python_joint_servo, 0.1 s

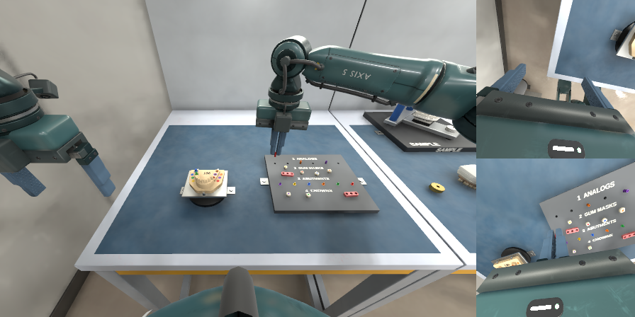R joints 103 27 -91 89 -79 95 -110, 483 -96 74, 0 0 -100, -13 -99 0, 4. L joints -7 125 26 128 -53 81 -134, 311 277 124, 0 0 -100, 0 -100 0, 110. Torso joints 274. Base. Head 0 40. Camera 114 0 351, 77 0 -64, 0 -100 0
right.servo_j([1.790, 0.472, -1.580, 1.557, -1.374, 1.663, -1.913])
right.gripper.move(0.004)
left.servo_j([-0.131, 2.177, 0.455, 2.241, -0.927, 1.408, -2.343])
left.gripper.move(0.110)
torso.move(0.274)
base.move(0.000, 0.000, 0.000)
head.move(0.001, 0.697)

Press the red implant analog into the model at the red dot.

right.servo_j([1.819, 0.368, -1.549, 1.559, -1.335, 1.682, -1.799])
right.gripper.move(0.000)
